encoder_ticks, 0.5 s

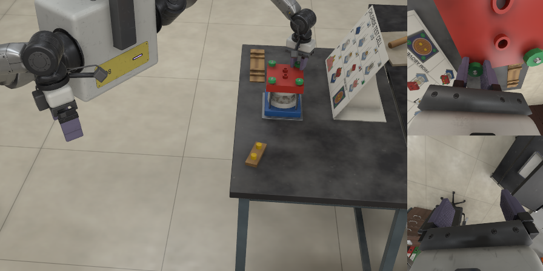R joints 6 108 21 127 -61 91 -26, 334 -382 1309, 13 6 -99, 92 -37 10, 94. L joints 48 101 -82 94 -84 56 -89, 274 678 959, 0 0 -100, -99 -17 0, 26. Torso joints 423. Base. Camera 1253 -976 2088, -52 60 -61, 75 66 0
2112,3281,2292,3491,1350,3086,1748,94,2589,3201,1112,3121,1097,2682,1036,26,423,0,0,2048

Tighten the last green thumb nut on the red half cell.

2111,3282,2292,3491,1350,3085,1748,94,2624,3199,1086,3120,1088,2690,326,16,423,0,0,2048
